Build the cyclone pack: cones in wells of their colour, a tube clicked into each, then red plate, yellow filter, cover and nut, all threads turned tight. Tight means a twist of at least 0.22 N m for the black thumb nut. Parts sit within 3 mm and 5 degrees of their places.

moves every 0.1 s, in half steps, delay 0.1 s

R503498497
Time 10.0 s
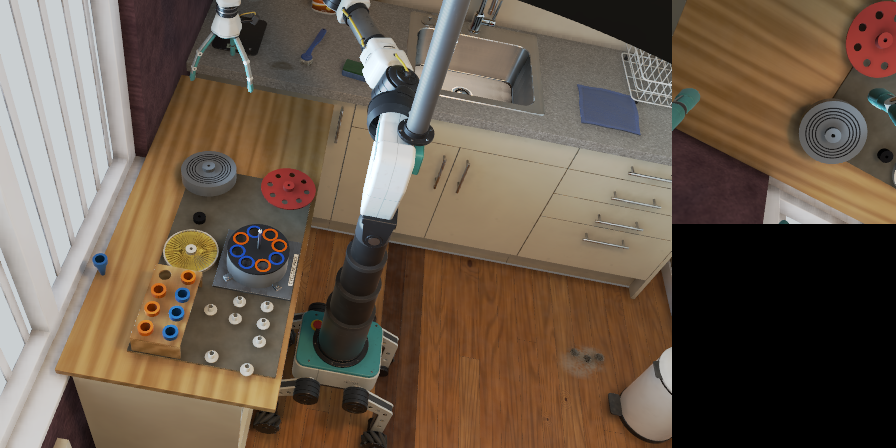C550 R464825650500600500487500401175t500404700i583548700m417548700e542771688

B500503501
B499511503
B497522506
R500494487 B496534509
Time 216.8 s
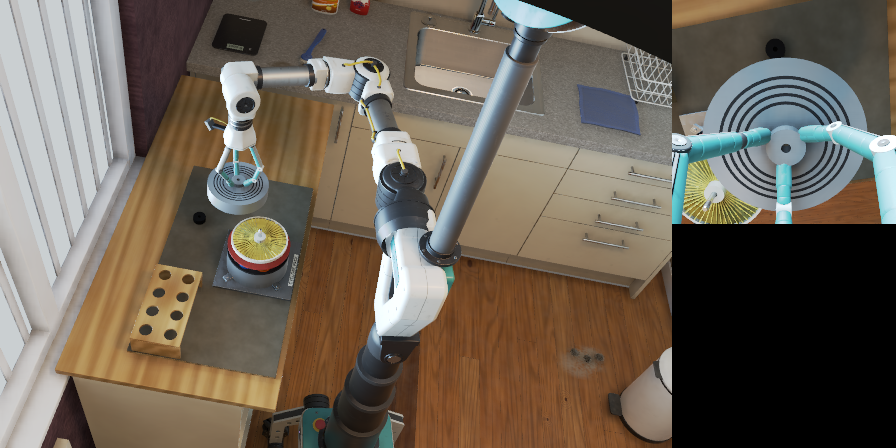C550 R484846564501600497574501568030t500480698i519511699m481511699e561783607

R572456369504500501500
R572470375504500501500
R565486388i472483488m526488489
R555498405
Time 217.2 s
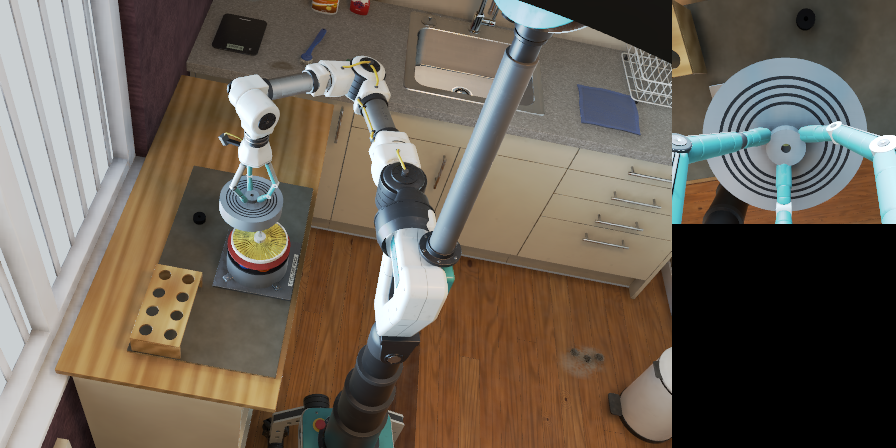C550 R494841545499600500574501568030t500480698i519511699m481511699e556783606

R542504426
R530506447t500518494i471483487m527487489
R519504466t500519494i470483487
Re503490499
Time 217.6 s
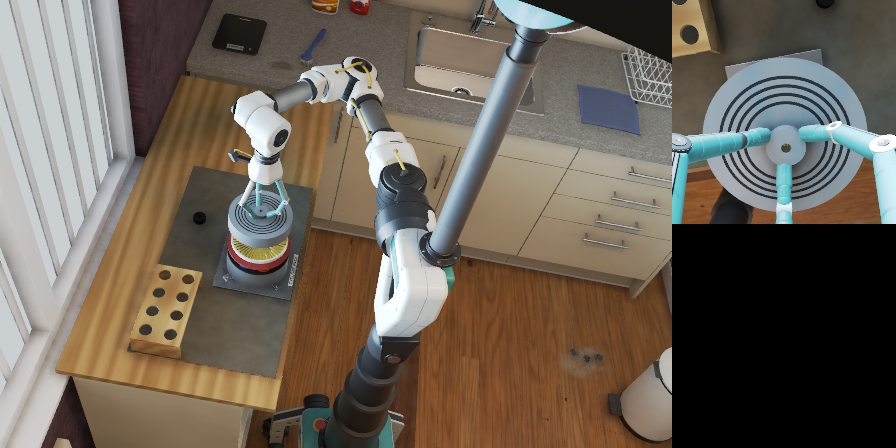C550 R499842536499600500574500568030t500480698i520511699m482511698e552783605

hold
hold
Rt500518494i471484487
hold
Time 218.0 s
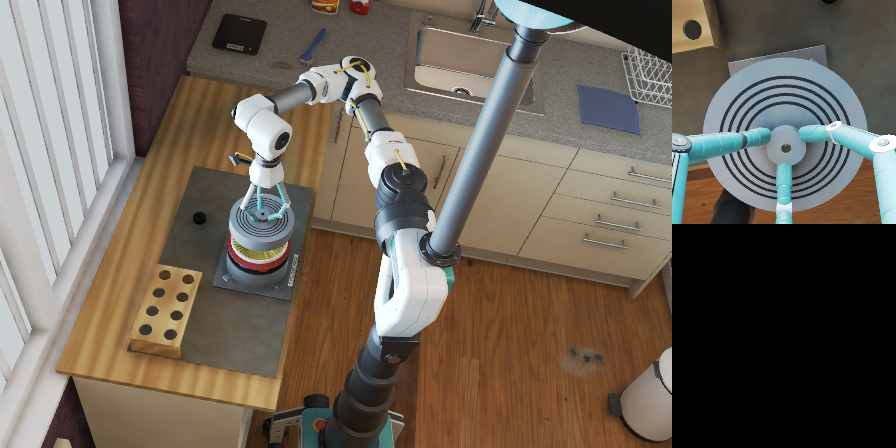C550 R500842535500600500574500568030t500480698i520511699m482511698e551783605

hold
R503512499i470483487
R501526498
R501542498
R501550496
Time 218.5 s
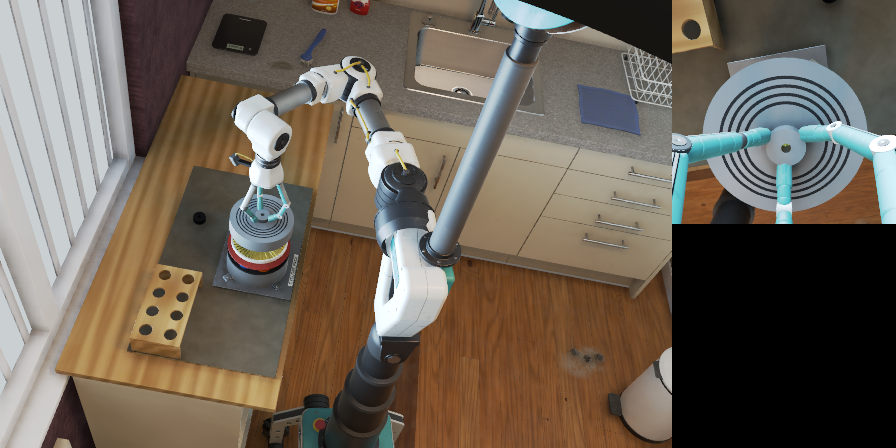C550 R499844535500600500574500568030t500480698i519511699m482511698e552783605

R501548496
R501540496
R501532496
R501526496
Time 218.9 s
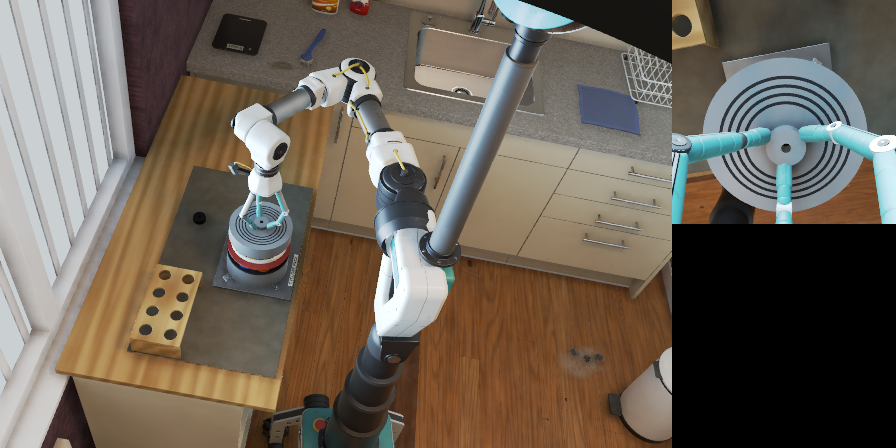C550 R499852535500600500574500568030t500480698i519511699m482511698e552784605

R501524496
R501522498
R501516498
hold
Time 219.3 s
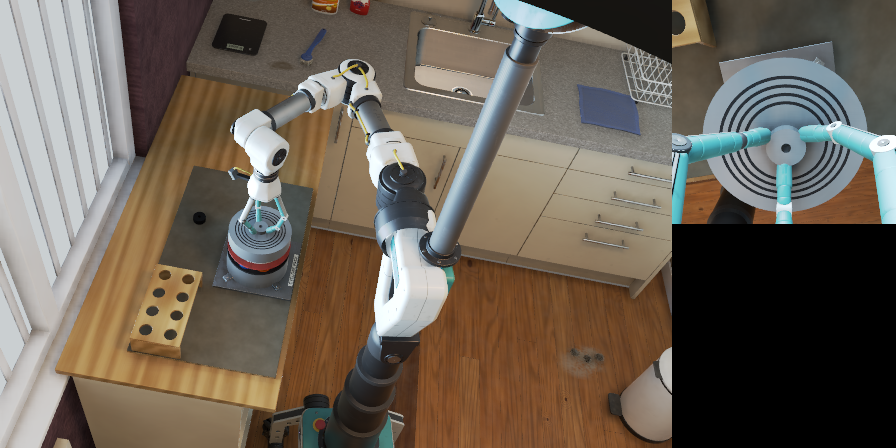C550 R499856535500600500574500568030t500480698i519511699m482511698e552785605

R503502497
hold
hold
hold
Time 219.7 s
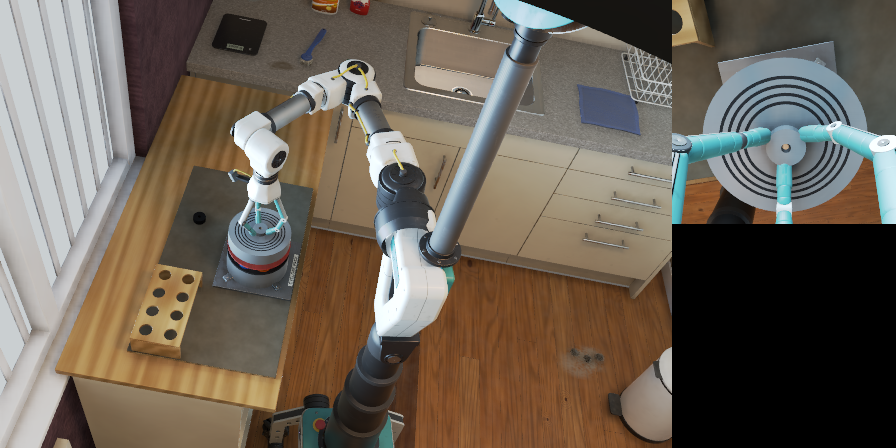C550 R499857535500600500574500568030t500480698i519511699m482511698e552785605

R503508497m528488489
R503518497
R503524499
R501522498
hold
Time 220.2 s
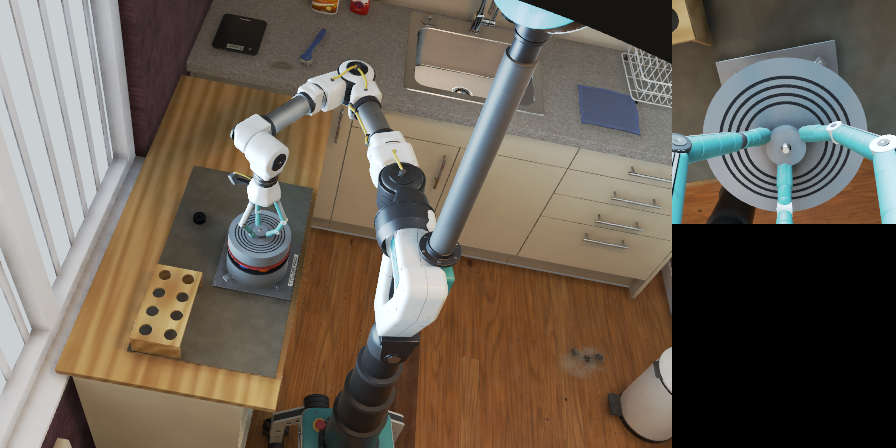C550 R499860535500600500574500568030t500480698i520511699m482511698e552786605

R503506497
hold
hold
hold
Rt500514496i477488491m521491493
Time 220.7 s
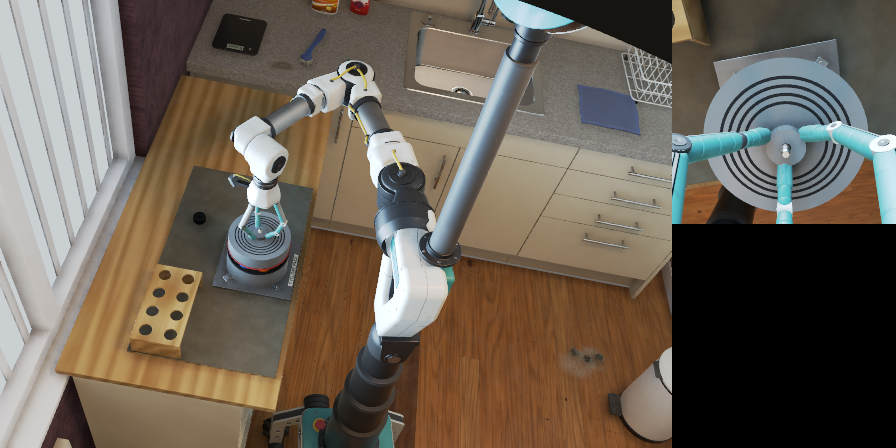C550 R499861535500600500574500568030t500480698i520511699m482511699e552786605

Rt500505499i492496498m507497498
Rt500499500i501500500m499500500
Rt500499500i501500500m499501500
Rt500498500i501501500m499501500
Rt500498500i501501500m499501500
Rt500494500i505503500m495503500
Rt500493500i507504500m494503500
Rt500494501i505503500
